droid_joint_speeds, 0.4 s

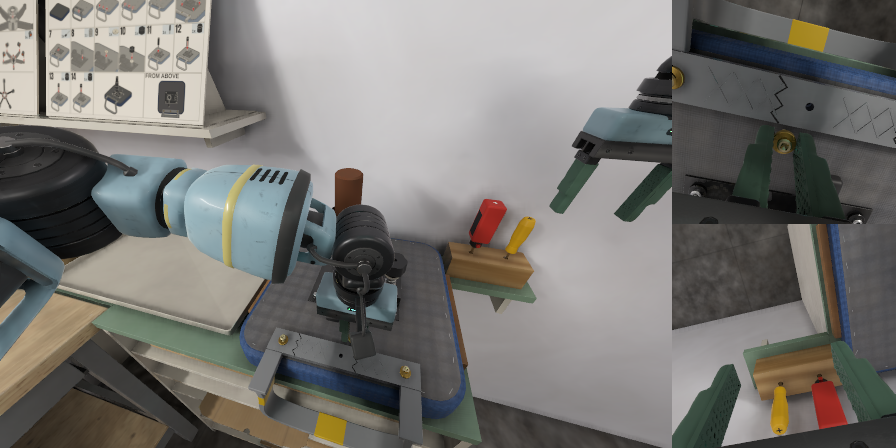R joints 157 58 -108 95 -66 107 -129, 457 -363 325, 2 1 -100, 25 97 1, 70. L joints 131 8 -105 104 -75 75 -103, 393 -30 105, -1 0 -100, 25 97 0, 17. Torso joints 437. Base. Head 0 35. Camera 185 0 486, 82 0 -57, 0 -100 0

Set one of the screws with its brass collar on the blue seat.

[-0.01, 0.00, 0.00, 0.01, 0.00, -0.01, 0.00, 0.36, -0.11, -0.27, -0.01, -0.48, 0.01, 0.04, -0.19, 1.00, 0.003, 0.000, 0.000, 0.000, 0.00, 0.00]
